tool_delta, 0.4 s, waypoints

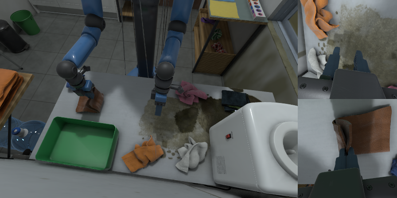R -307 677 364, 9 100 0, -99 9 7, 5. L 62 649 267, -7 91 -42, 12 42 90, 32. Base. Camera 1540, 2 89 46, 100 -2 0

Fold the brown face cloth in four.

R501553516510500500495 L500500500 B500500500
